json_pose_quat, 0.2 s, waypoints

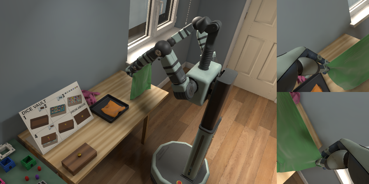R 502 -116 256, 2 -12 -99, 98 17 0, 0, tips 12 37 105, 19 42 106, 2 40 106, -10 38 102. L 514 121 256, -2 -34 -94, -100 8 0, 0, tips 12 -40 104, 22 -43 106, 2 -39 105, -8 -36 47. Base. Camera -263 1276 1194, 41 -67 -62, -82 -57 8
{"right": {"position": [0.502, -0.116, 0.256], "rotation": [0.047, 0.642, 0.764, -0.040], "gripper": 0.000, "thumb": [0.012, 0.037, 0.105], "index": [0.019, 0.042, 0.106], "middle": [0.002, 0.040, 0.106], "ring": [-0.010, 0.038, 0.102]}, "left": {"position": [0.514, 0.121, 0.256], "rotation": [0.127, 0.669, -0.722, 0.119], "gripper": 0.000, "thumb": [0.012, -0.040, 0.104], "index": [0.022, -0.043, 0.106], "middle": [0.002, -0.039, 0.105], "ring": [-0.008, -0.036, 0.047]}, "base": [0.000, 0.000, 0.000]}

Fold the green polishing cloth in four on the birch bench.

{"right": {"position": [0.517, -0.112, 0.241], "rotation": [0.047, 0.642, 0.764, -0.039], "thumb": [0.014, 0.052, 0.098], "index": [0.017, 0.033, 0.102], "middle": [0.004, 0.034, 0.103], "ring": [-0.010, 0.039, 0.102]}, "left": {"position": [0.532, 0.121, 0.241], "rotation": [0.126, 0.669, -0.723, 0.118], "thumb": [0.014, -0.055, 0.099], "index": [0.017, -0.032, 0.102], "middle": [0.005, -0.034, 0.102], "ring": [-0.008, -0.035, 0.048]}}
